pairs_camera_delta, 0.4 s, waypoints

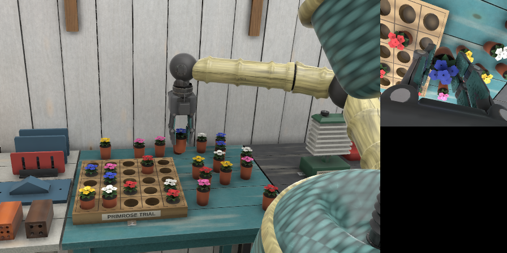R -31 33 1194, -5 93 37, 98 -3 19, 38. Base. Camera 1475, 5 -93 -37

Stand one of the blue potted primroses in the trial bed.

position x=-84 y=+48 z=-132 rotation rx=-0.1 ry=-0.1 rz=+0.0 grip=-2 | base forward=+0 left=+0 turn_left=+0.0
